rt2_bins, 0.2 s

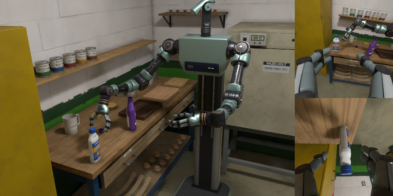R 654 -472 181, 56 6 -82, -12 99 0, 83, tips 0 -49 146, 12 51 147, -12 50 146. L 612 6 307, 7 -98 -18, -99 -8 8, 63, tips 0 41 146, 12 -40 147, -12 -40 147. Camera 1876 536 947, -82 -45 -35, -46 89 -4

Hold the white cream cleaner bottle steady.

0 146 131 107 131 110 128 97 128 128 128 128 126 128 128 125 128 128 128 128 128 128 128 126 128 128 128 128 128 128 128 128 128
